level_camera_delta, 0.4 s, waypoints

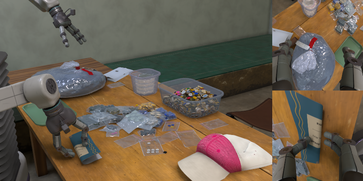R -214 561 1020, 32 93 16, -83 36 -42, 33, tips 0 -26 145, 12 24 146, -12 24 146. L -298 351 1633, 48 84 -26, -32 -10 -94, 126, tips 0 76 145, 12 -74 147, -12 -74 147. Camera 590, -1 34 94, 100 4 0

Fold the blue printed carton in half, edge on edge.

R494494498488499523532t500479500i500517500m500517500 L500500500t500499500i500500500m500499500
